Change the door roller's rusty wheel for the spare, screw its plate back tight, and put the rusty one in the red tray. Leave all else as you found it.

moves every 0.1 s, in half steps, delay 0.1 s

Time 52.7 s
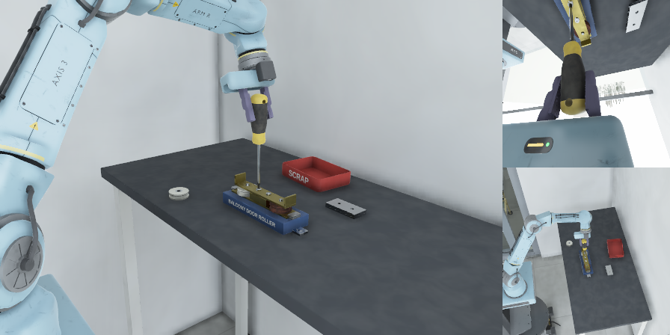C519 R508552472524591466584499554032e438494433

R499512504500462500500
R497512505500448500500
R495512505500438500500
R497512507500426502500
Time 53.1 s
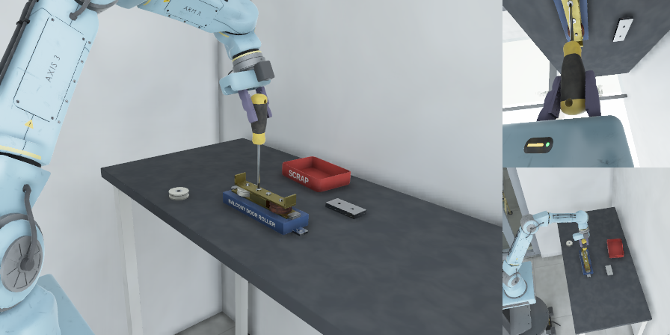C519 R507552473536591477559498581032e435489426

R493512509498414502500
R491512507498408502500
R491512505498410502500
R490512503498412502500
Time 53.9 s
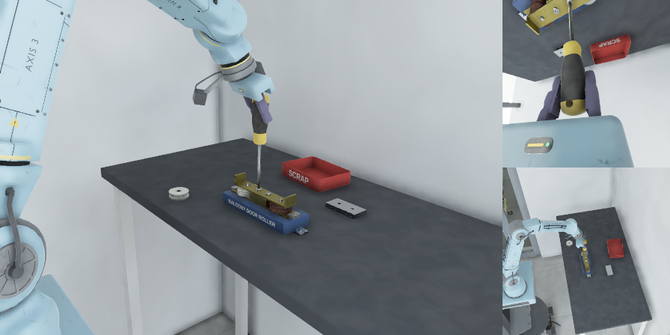C519 R504552475535590525446498584032e437478404

R493510495498434500500
R491510493498434498500
R495510493498434500500
R497510494496434501500
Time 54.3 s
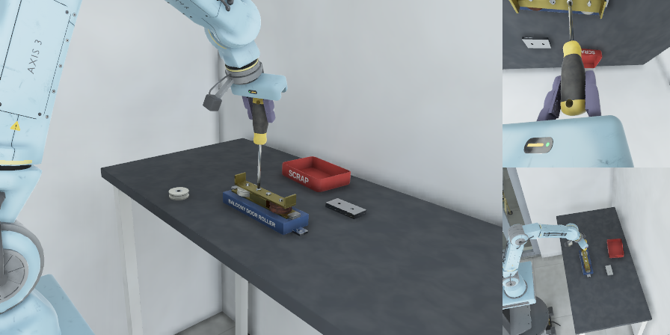C519 R502552474519590539412498547032e442477396

R499510494496434501500
R497510490498430498500
R499510492498426498500
R501510492498424498500
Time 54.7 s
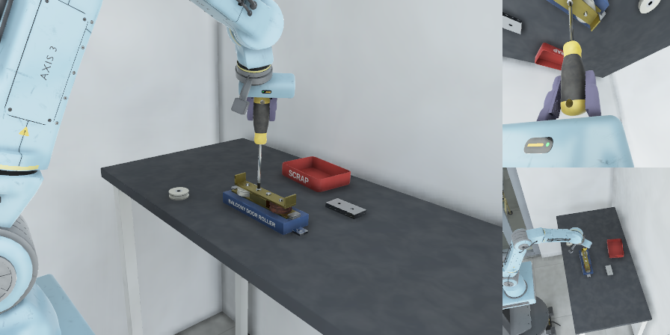C519 R501552472498590543400498498032e450478393

R503510490500416498500
R503510490500416498500
R505510493500432498500
R507510495502450500500
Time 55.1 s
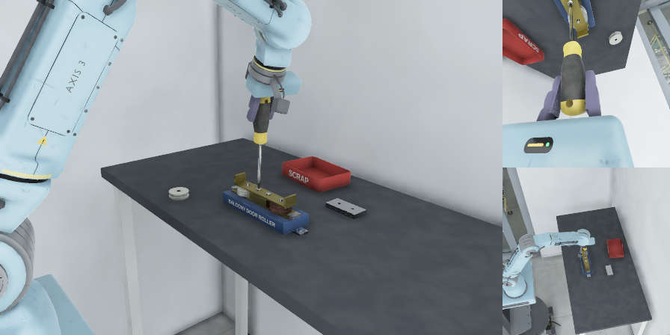C519 R501552470475591533418498443032e462483393

R506510497502474500500
hold
hold
R502494502
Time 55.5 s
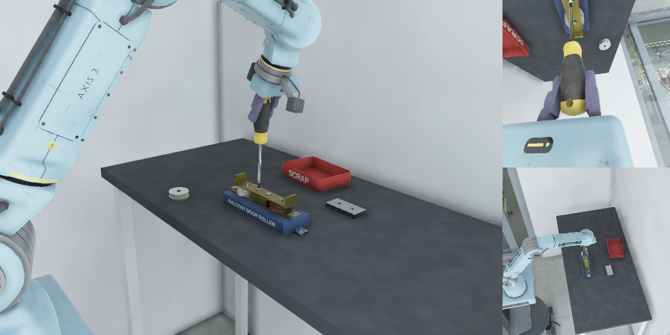C519 R501552470469590529429498430032e467486394

R504476501
R516454496505506503500
R530448486510514511500
R563462475516528524500
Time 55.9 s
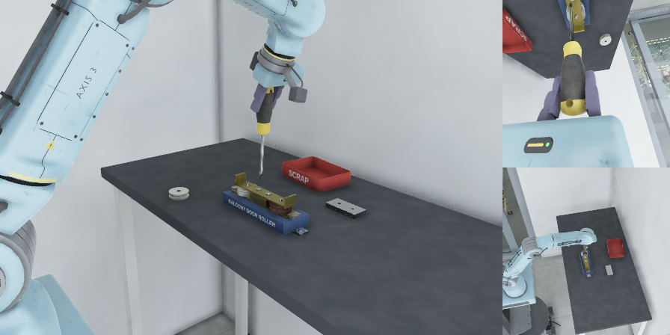C519 R504546469468589532426498432032e466486393

R590482463522540537500
R602500453524550543500
R600506451522556543500
R592510452518560544500
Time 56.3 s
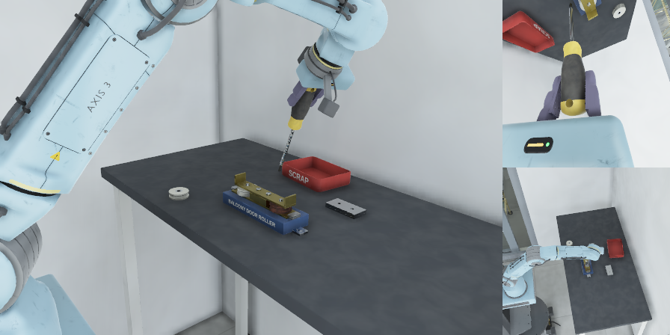C519 R525542459461570560409482462032e479492383

R586514455515560544500
R575514459510558543500
R575520459509558545500
R571524457507558548500
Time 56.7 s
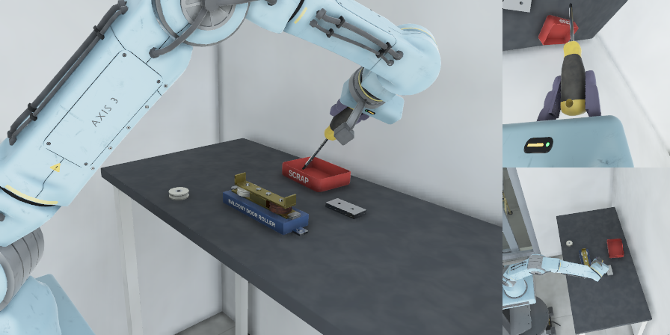C519 R541545451471553579410456496032e484495377

R566528456507556549500
R559528461505554550500
R557534459505554552500
R549534463505550552500
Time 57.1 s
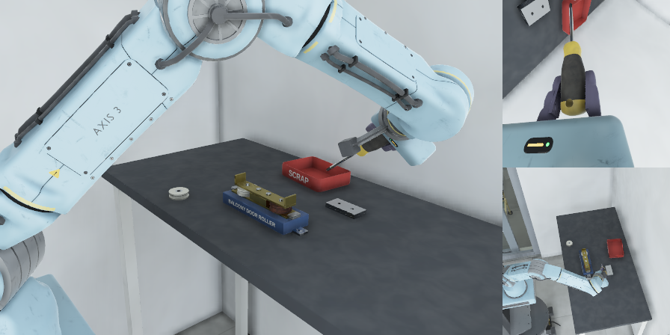C519 R555551441490541591438426527032e488499373

R545536461506550554500
R539538464506550556500
R537540464506548558500
R530542467508546557500
